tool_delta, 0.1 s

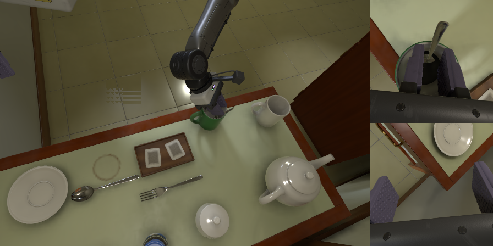R -380 390 254, 35 81 -47, -17 -44 -88, 94. L 157 530 301, 62 74 -26, -40 0 -92, 21. Base. Camera 635, 9 90 42, 99 -10 0

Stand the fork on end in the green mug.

R500500500 L503500481 B500500500
